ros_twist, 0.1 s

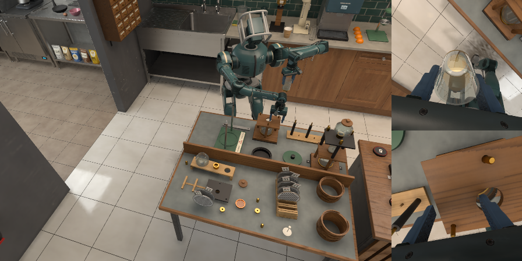R 506 58 167, 0 0 -100, -49 -87 0, 74. L 308 203 337, 1 0 -100, 0 -100 0, 57. Base. Camera 1688 -728 1480, -68 11 -73, 21 98 -5

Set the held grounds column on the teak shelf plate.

right_twist: {linear: {x: -0.010, y: -0.009, z: 0.176}, angular: {x: 0.00, y: 0.00, z: 0.00}}
right_gripper: {position: 0.074}
left_twist: {linear: {x: 0.000, y: 0.000, z: 0.000}, angular: {x: 0.00, y: 0.00, z: 0.00}}
left_gripper: {position: 0.051}
cmd_vel: {linear: {x: 0.000, y: 0.000}, angular: {z: 0.00}}
